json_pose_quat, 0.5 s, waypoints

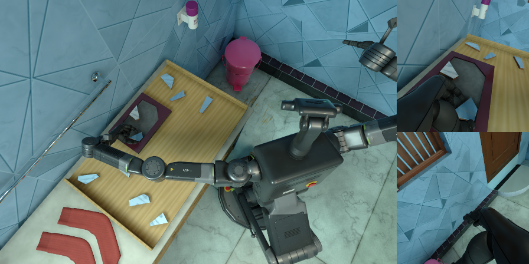R 385 -376 367, 80 -5 -59, -28 -92 -29, 96, tips 15 -12 123, 21 106 124, 4 106 125, -13 107 122, -28 104 102. L 422 611 51, -26 -65 -72, -96 25 12, 27, tips 15 -17 124, 15 -74 126, 7 -44 66, -10 -42 59, -22 -41 54. Base. Camera -20 391 1103, 33 -8 -94, -30 -95 -3
{"right": {"position": [0.385, -0.376, 0.367], "rotation": [0.068, -0.871, 0.193, -0.446], "gripper": 0.096, "thumb": [0.015, -0.012, 0.123], "index": [0.021, 0.106, 0.124], "middle": [0.004, 0.106, 0.125], "ring": [-0.013, 0.107, 0.122], "little": [-0.028, 0.104, 0.102]}, "left": {"position": [0.422, 0.611, 0.051], "rotation": [0.329, 0.585, -0.718, 0.185], "gripper": 0.027, "thumb": [0.015, -0.017, 0.124], "index": [0.015, -0.074, 0.126], "middle": [0.007, -0.044, 0.066], "ring": [-0.010, -0.042, 0.059], "little": [-0.022, -0.041, 0.054]}, "base": [0.000, 0.000, 0.000]}

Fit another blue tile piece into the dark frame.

{"right": {"position": [0.383, -0.376, 0.367], "rotation": [0.069, -0.871, 0.194, -0.446]}, "left": {"position": [0.241, 0.609, 0.075], "rotation": [0.335, 0.618, -0.659, 0.268], "gripper": 0.037, "thumb": [0.015, -0.011, 0.124], "index": [0.015, -0.082, 0.126], "middle": [0.006, -0.043, 0.074], "ring": [-0.010, -0.040, 0.065], "little": [-0.021, -0.039, 0.059]}}
